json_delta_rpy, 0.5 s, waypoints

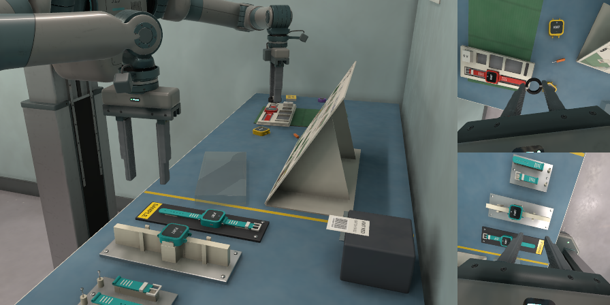R 392 -410 136, -1 0 -100, -100 -8 0, 57. L 470 331 111, -1 -1 -100, 45 -89 1, 45. Base. Camera 769 -1042 472, -30 88 -38, 95 32 -1

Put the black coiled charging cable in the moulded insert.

{"right": {"position": {"x": 0.0, "y": 0.2, "z": 0.1}}, "left": {"position": {"x": 10.8, "y": 139.9, "z": -39.9}, "rotation": {"roll": 0.2, "pitch": -0.3, "yaw": -21.1}, "grip": 0.32}, "base": {"forward": 0.0, "left": -0.1, "turn_left": 0.0}}
